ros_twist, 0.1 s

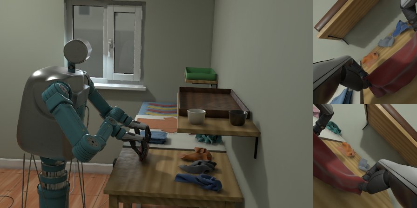R 484 -105 66, 36 1 -93, 93 2 36, 0, tips 15 39 125, 22 50 125, 5 48 125. L 490 105 67, 36 0 -93, -93 1 -36, 0, tips 14 -37 125, 21 -49 125, 5 -49 125. Base. Camera 613 -1930 710, -4 98 -21, 100 4 4

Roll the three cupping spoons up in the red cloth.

right_twist: {linear: {x: -0.011, y: 0.054, z: -0.005}, angular: {x: 0.00, y: -0.31, z: 0.00}}
right_gripper: {position: 0.000}
right_thumb: {thumb_x: 0.000, thumb_y: 0.000, thumb_z: 0.000}
right_index: {index_x: 0.000, index_y: 0.000, index_z: 0.000}
right_middle: {middle_x: 0.000, middle_y: 0.000, middle_z: 0.000}
left_twist: {linear: {x: -0.021, y: 0.063, z: -0.005}, angular: {x: 0.01, y: -0.44, z: 0.01}}
left_gripper: {position: 0.000}
left_thumb: {thumb_x: 0.000, thumb_y: 0.000, thumb_z: 0.000}
left_index: {index_x: 0.000, index_y: 0.000, index_z: 0.000}
left_middle: {middle_x: 0.000, middle_y: 0.000, middle_z: 0.000}
cmd_vel: {linear: {x: 0.000, y: 0.000}, angular: {z: 0.00}}
